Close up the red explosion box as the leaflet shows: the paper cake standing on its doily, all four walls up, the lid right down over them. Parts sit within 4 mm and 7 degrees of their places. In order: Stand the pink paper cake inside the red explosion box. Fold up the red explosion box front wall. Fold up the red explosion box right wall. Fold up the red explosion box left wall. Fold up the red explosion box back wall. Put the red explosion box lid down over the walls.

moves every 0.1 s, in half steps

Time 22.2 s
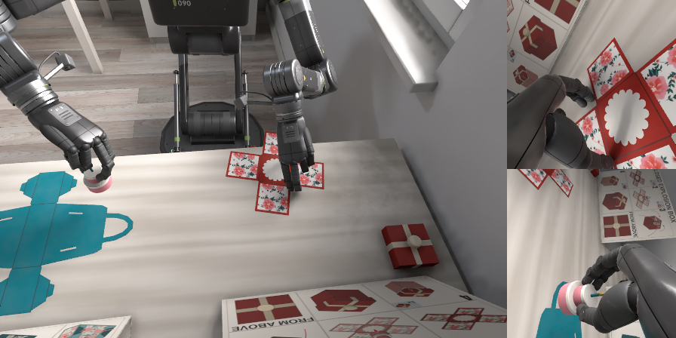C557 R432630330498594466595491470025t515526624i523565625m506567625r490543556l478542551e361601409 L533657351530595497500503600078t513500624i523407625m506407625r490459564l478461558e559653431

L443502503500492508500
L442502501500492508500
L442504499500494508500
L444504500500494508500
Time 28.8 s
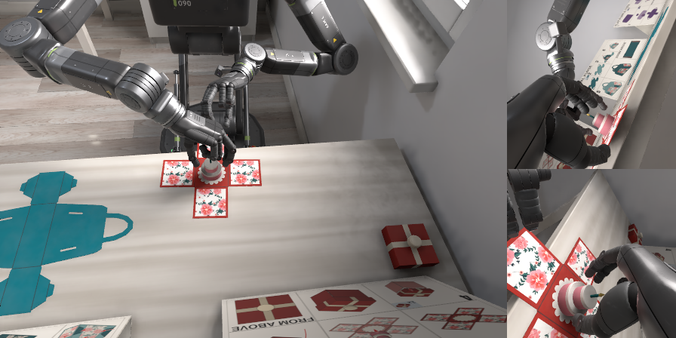C557 R485649351511595470599491510052t515513625i524580626m506580626r490540564l478540557e387611395 L487652385496553416559569541052t515487624i524419625m506420625r490460566l478461560e578656460

R493458514r500500502e489474499
R492444519l500500501e487468499
R493440520l500500501
R494448516
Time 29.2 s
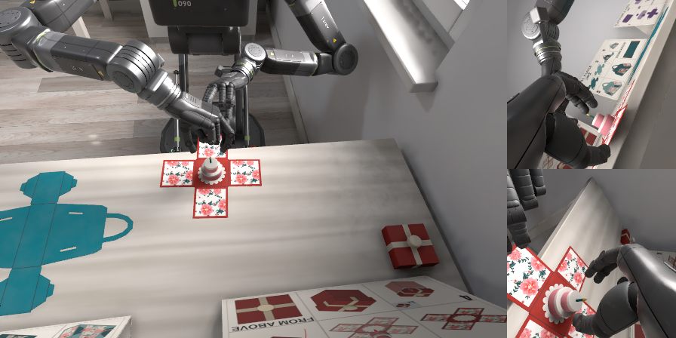C557 R484638354511595470599491510052t515513625i524580626m506580626r490540566l478540559e385605395 L487652386496553416559569541052t515487624i524419625m506420625r490460566l478461560e578656460

R495466514l500499501
R498484507
hold
hold
hold
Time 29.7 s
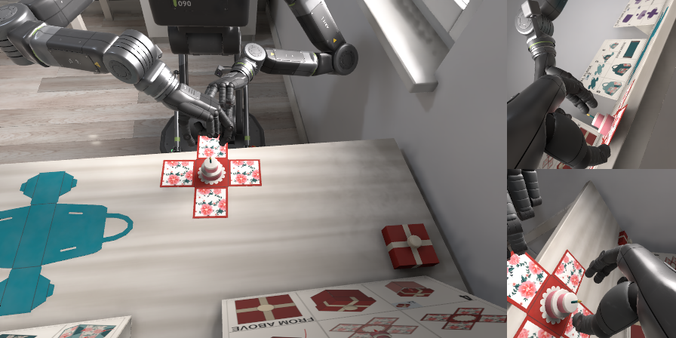C557 R484635355511595470599491510052t515513625i524580626m506580626r490540566l478539560e384603395 L487652385496553416559569541052t515487624i524419625m506420625r490460566l478461560e578656460

R480500501497512497500t500498500i500503500m500502500 L501500502498500507500t500499500
R459502502493524496500m500503500 L501502504496500516500t500494500i500502500m500502500r500499499l500500499
R443502505490532494500t500496500i500504500m500504500 L502504506494500518500t500497500r500499500
R439502504488536495500t500498500 L500504506494500518500t500497500
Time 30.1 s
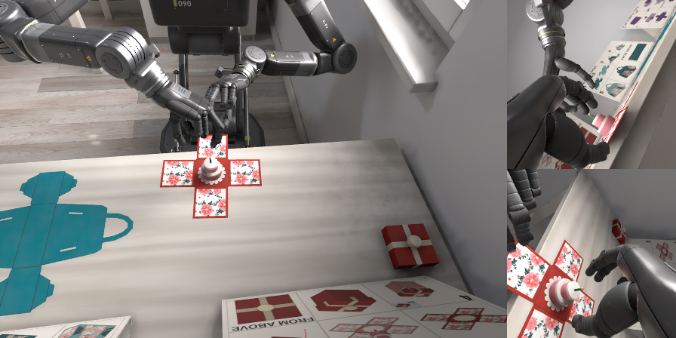C557 R477636355509593465599489496057t515511625i524583626m506583626r490540566l478539560e377604399 L487653386491551414553575539047t515483624i524421625m506421625r490460566l478461559e578657464

R436502502488538495500t500495500i500504500m500504500 L501502504494500518500t500494499i500504500m500504499r500500499l501500499
R438502502490538494500t500497500 L501504504497500519500t500498500i500505500m500504500r499500500l501500500
R438502502490538494500t500495500i500505500m500505500 L503504503497500519500t500498500i500502500m500502500
R441504503490538494500t500497500i500503500m500503500 L502504506494500518500i500501500m500501500r500500501l500500501
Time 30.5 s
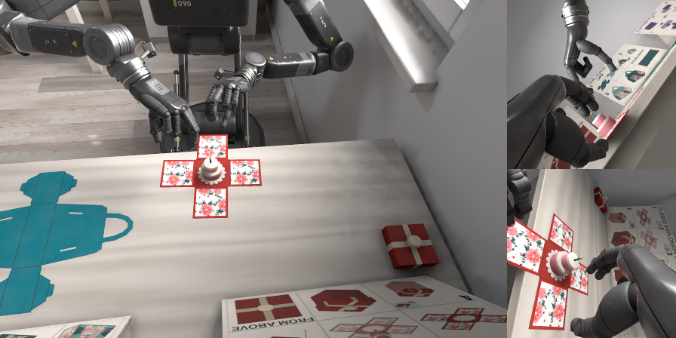C557 R464637355502590457594484471066t515507625i524587626m506587626r490540566l478539560e366605405 L487654386485547413543582537040t515480624i524425625m506425625r490460566l479461559e577659470

R439504504488538495500t500495500i500505500m500505500 L503504505494500518500t500499500i500501500
R438504502488538495500e465512532 L502504506494502518500t500495500i500504500m500503500r500500498l500500499
R438502502488538495500t500495500i500505500m500505500 L501504504495500520500t500498500m500503500r500501500l501500500
R438502502488538495500 L501504504495500520500t500497500i500501500m500502500r500500499l501500500
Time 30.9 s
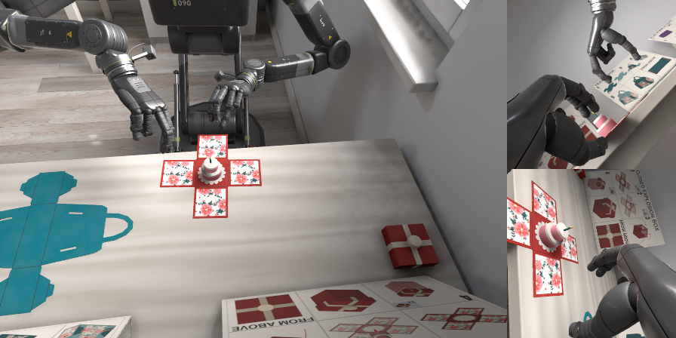C557 R453637355495587451585478452075t515502625i524592626m506592626r490540566l478539560e359608412 L487655387479542412534588534035t515477624i524427625m506427625r490460565l479461559e576661475

R440504501490538494500t500495500i500504500m500504500 L501504504496500518500t500499500i500501500m500501500r500500501l500500501
R440502499490538494500t500496500m500504500 L503504503496500518500
R440504501488538495500t500496500i500504500m500504500 L502504501496500518500t500495499i500504500m500503500r500500499l500500499
R440504501489538497500t500497500m500504500 L502504501495500520500t500497500i500504500m500504500r500500501l501500500
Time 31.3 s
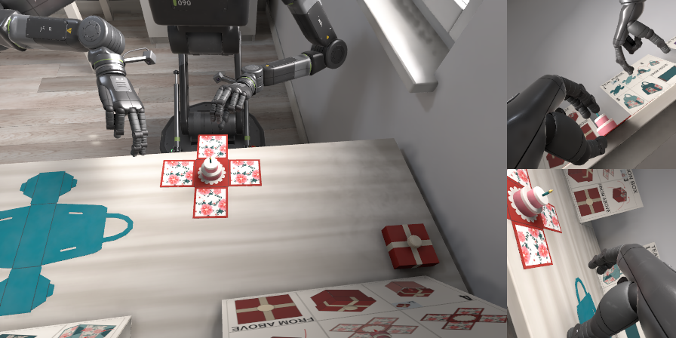C557 R438638355483583447565469431087t515496625i524598626m506598626r490540566l478539560e354612417 L488656387473536411520593531031t515475624i524430625m506429625r490460566l479461559e574662477

R440502499489538497500t500496500i500504500m500504500 L501504502495500520500t500501500i500499500m500499500r500500501l501500500
R442502499490538494500m500504500e489506513 L501504502494500518500t500497500i500501500m500501500r500500499
R440504499490538494500t500496499i500504499m500504500 L500504500496500518500t499500500i500502500m500502500r500499500
R442504501488538495500 L500502500496500518500t500499500i500501500m500501500r499500500
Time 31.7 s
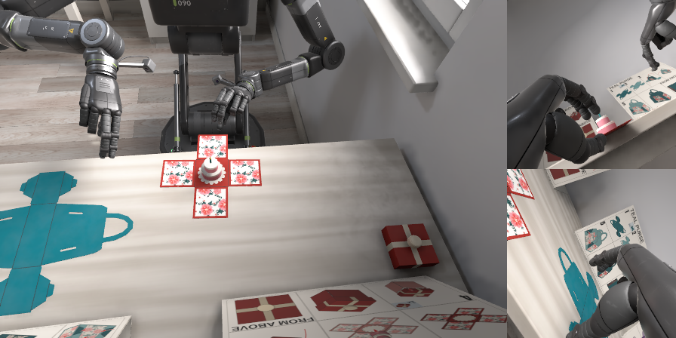C557 R427639354474581447546462420095t515492624i524602626m506602626r490540566l478539560e352614421 L487656388470530410509595528027t515473624i524431625m506430625r490460566l479461559e573663478

R445508504488538495500t500496499i500503499m500503500 L499504496496502516500t500495499i500503499m500503499r500500499l500500499
R452510504487536491500 L498506492495502514500t500498500i500503500m500504500r500501500l499500500
R462510506484532486500 L494508485i500501500m500501500r501500500
R474508505480528480500 L491508480t500502501m500500501r500500501l500500501
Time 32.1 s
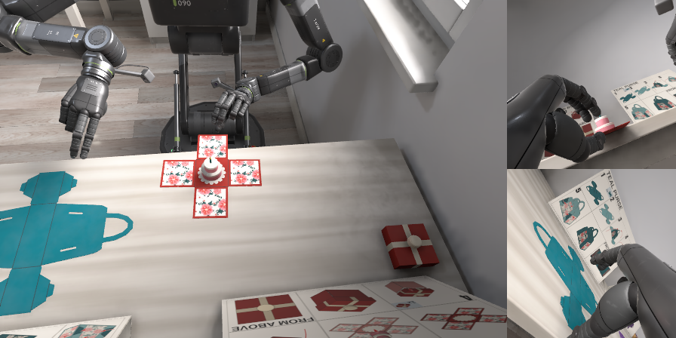C557 R415641355465578447519451415096t515487623i524605624m506606626r490540566l478539560e351618423 L487658386466524409499597526021t515471624i524435625m506434625r490460566l478461559e571665476

R481506507480524478500 L491508475t500499500i499500500m501500500
R483506507479524476500 L491506473t500495499i500503500m500503500r500500499l501500499
R483508507479524476500 L492504477t500499500i500499500m500501500r500499500l501500500
R486508508480522478500e507520502 L493504483t500496500i500501500m500502500r500500499l500500499
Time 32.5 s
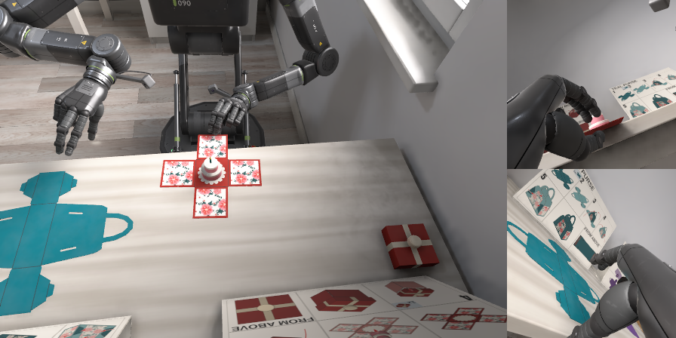C557 R411643356468575442496438422096t515487623i524606624m506606626r490540566l478539560e351623425 L485659381466524409499597526018t515468624i523435625m506436625r490460566l479461559e567666472

R491504506486514487500e504510501 L497502490t500503500m500500501r500500501l500500501
Lt500503500i500501500
Lm500499500
hold
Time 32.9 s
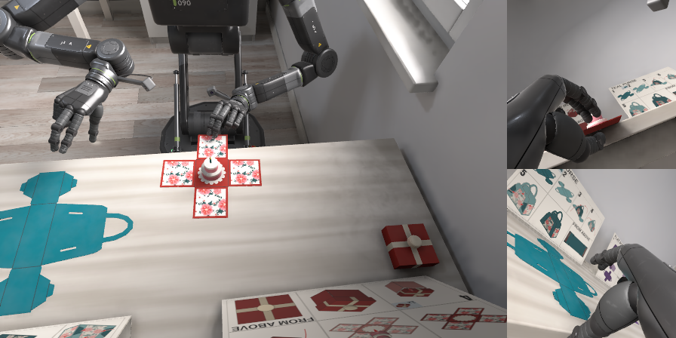C557 R410644356469573440487434426096t515487623i524606624m506606626r490540566l478539560e352625425 L484660379466524409499597526021t515471624i523436625m506435625r490460566l479461560e567667471

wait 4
L502500501
hold
hold
hold
Lt500496500i500504500m500505500
hold
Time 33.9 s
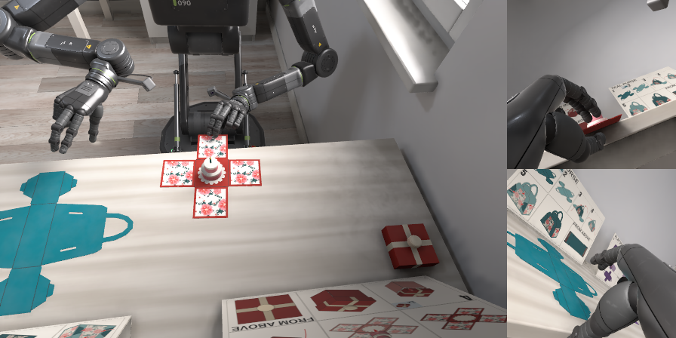C557 R410644356469573440487434426096t515487623i524606624m506606626r490540566l478539560e352625425 L484660379466524409499597526019t515471624i523437625m506436625r490460566l479461560e567667471

Li500504500m500505500
Lt500497500i500504500m500505500
Li500504500m500505500
Lt500497500i500504500m500506499
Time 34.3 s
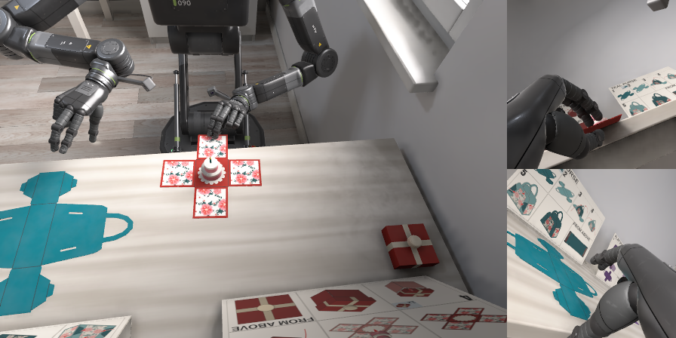C557 R410644356469573440487434426096t515487623i524606624m506606626r490540566l478539560e352625425 L484660379466524409499597526009t515466624i523442625m506443626r490460566l479461560e567667471

Lt500497500i500504500m500506499
Lt500497500i500504500m500505500
Lt500497500i500505500m500501500
Lt499500500i500501500m500501500
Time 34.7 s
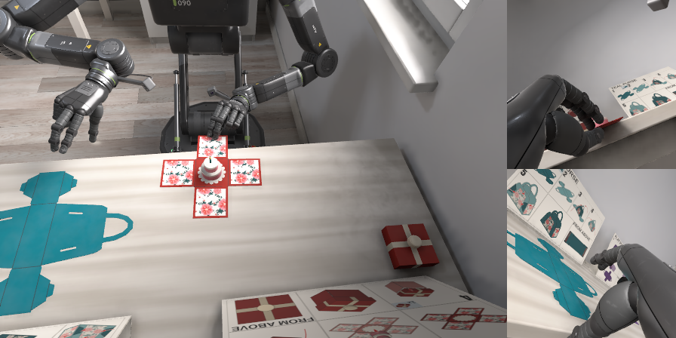C557 R410644356469573440487434426096t515487623i524606624m506606626r490540566l478539560e352625425 L484660379466524409499597526002t515464624i524447625m507447626r490460566l479461560e567667471

Lt500494498i499502499m499504498r500500498l500500499
Lt501488496i499504498m499507496r500500497l500500497
Lt502485494i499506497m499509495l501500497
Lt502486495r500500497
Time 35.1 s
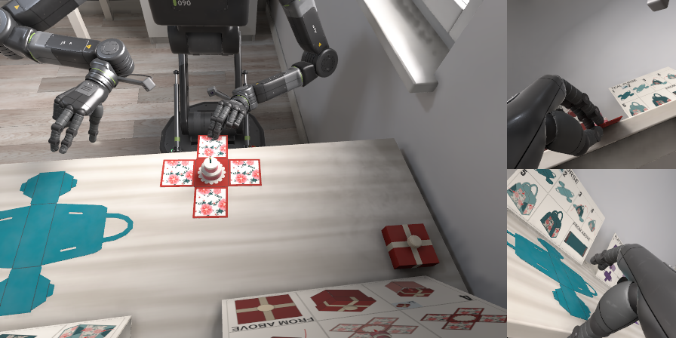C557 R410644356469573440487434426096t515487623i524606624m506606626r490540566l478539560e352625425 L484660379466524409499597526000t515461623i523449624m506448625r490460564l479461558e567667471

R499500502497506497500 L498492501509498502500t502486495m499510495r500500497l501499497
R493504504491514490500 L491480504521496503500
R489508505485518483500 L487470507532496502500r500500497l500500498
R487508507483520482500 L484466508536498503500r500500497l500500498
